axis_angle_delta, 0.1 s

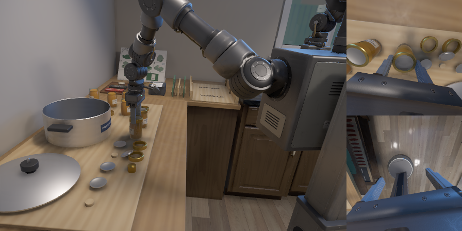R 352 -161 336, 0 0 -100, 0 -100 0, 110. L 404 584 106, 0 -1 -100, -95 33 0, 58. Base. Camera -547 598 508, 91 -17 -37, -16 -99 7

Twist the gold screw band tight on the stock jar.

right position: 0.1 0.1 0.0
left position: 0.0 0.0 -0.1; rotation: 0.02 -0.02 -1.00 7.3; gripper: 7.3
base: 0.0 0.0 0.0
